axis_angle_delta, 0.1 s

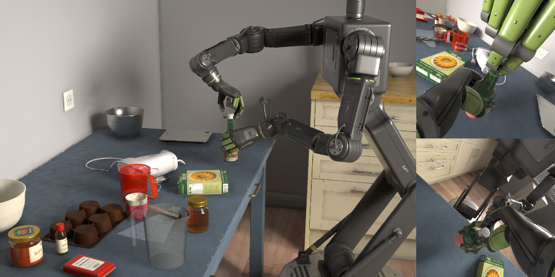R 456 -17 212, -1 0 -100, -100 8 1, 19, tips 14 29 124, 23 62 126, 6 64 126, -10 43 56, -22 42 51. L 467 -33 107, 53 -68 -50, -79 -61 0, 32, tips 16 -19 124, 22 -63 125, 4 -69 125, -12 -73 121, -27 -69 109. Camera 588 2037 753, -2 -96 -29, -100 3 -1

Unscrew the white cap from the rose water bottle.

right position: 0.0 -0.1 0.6; rotation: -0.31 -0.95 0.03 0.1; gripper: 0.4; thumb: 0.1 2.1 -0.7; index: -0.2 -1.2 -0.4; middle: 0.0 -1.0 -0.5; ring: 0.0 -0.1 0.0; little: 0.0 0.0 0.0
left position: 0.0 0.1 0.2; rotation: 0.97 -0.22 0.14 0.3; gripper: 1.7; thumb: 0.2 -4.1 -1.4; index: -0.2 1.9 -0.7; middle: 0.0 1.3 -0.5; ring: 0.0 0.6 -0.1; little: 0.2 0.3 0.0
